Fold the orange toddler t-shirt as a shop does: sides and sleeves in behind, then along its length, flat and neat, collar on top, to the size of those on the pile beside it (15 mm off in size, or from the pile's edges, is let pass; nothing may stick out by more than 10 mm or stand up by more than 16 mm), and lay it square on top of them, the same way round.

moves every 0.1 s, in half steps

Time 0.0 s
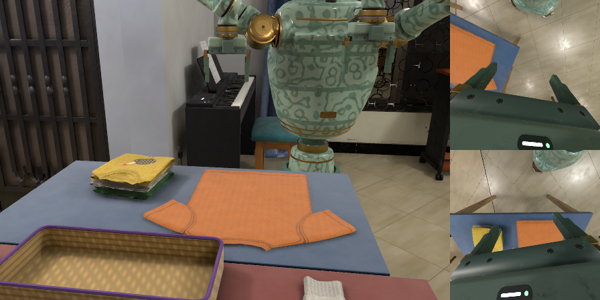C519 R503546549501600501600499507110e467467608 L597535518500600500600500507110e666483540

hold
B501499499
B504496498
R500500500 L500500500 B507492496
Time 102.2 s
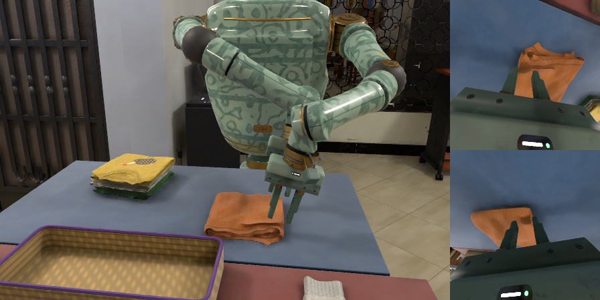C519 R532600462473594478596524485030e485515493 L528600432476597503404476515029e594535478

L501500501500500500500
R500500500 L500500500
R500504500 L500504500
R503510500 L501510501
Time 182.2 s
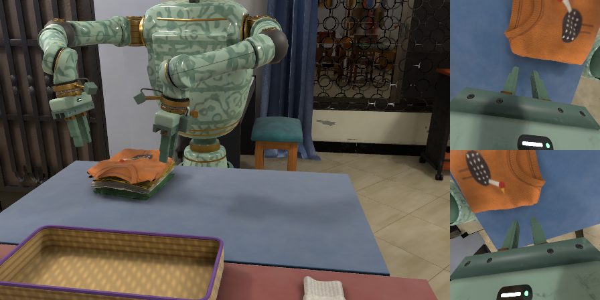C519 R406579496517599495472500404025e371511565 L463583478480598506528499596027e531517517

R502538496500500500497 L495528507499500499495
R502548496 L495536510500500497500
R503546494 L495534510
R504542499 L495534510499500499500
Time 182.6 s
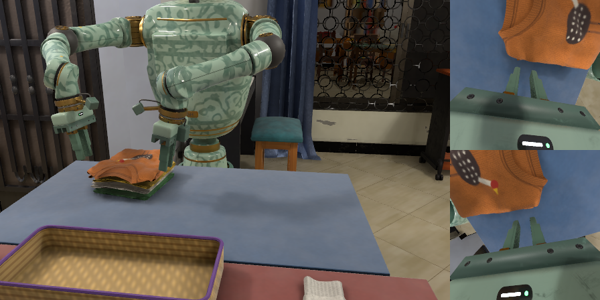C519 R407589495517599496472501404022e374517564 L461591480482598506528499596022e529520517

R506538500 L497532506497500497500
R506536500 L498530504
R506534497 L496528504
R507522499 L493518504
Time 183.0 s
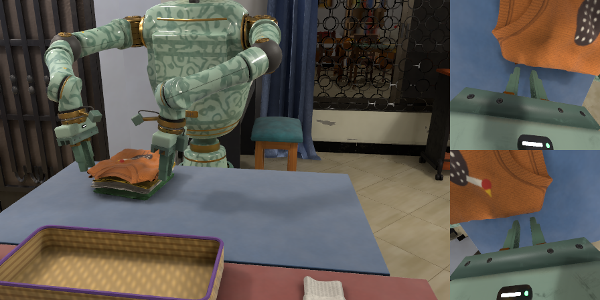C519 R408596495517598496472501404022e376522563 L461596481483598505528500596022e527524518

R510506499 L491506505
R510498499 L493498504
R510498499 L491498502
R509498498 L491498502
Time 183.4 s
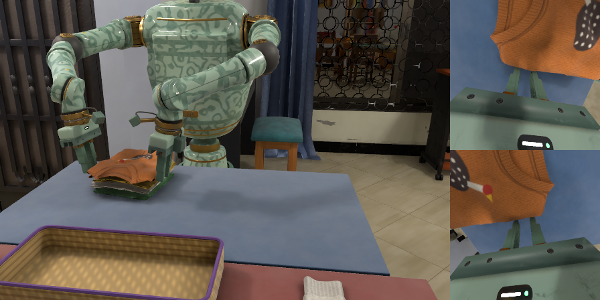C519 R410597494517599496472500404022e377522562 L459597481483598505528500596022e526525518

R509500498 L490498504
R510498499 L490498504
R511498498 L491500505
R511498498 L491500505
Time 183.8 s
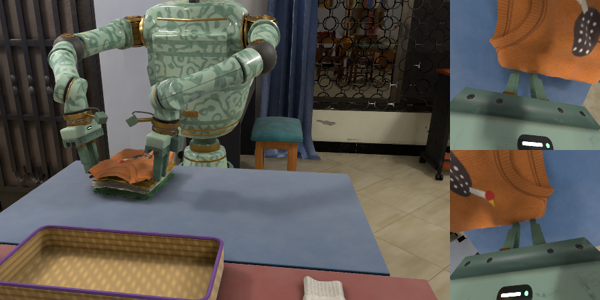C519 R412597494517599496472500404022e379522562 L457597482483598505528500596022e524525518

R510500499 L493498504
L494498503
hold
R500498500
hold
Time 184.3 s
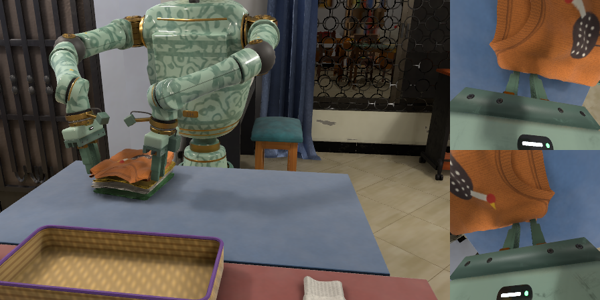C519 R413597493517599496472500404022e380523561 L456597483483598505528500596022e523525519

hold
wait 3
R491498505
R480498508
R476498509
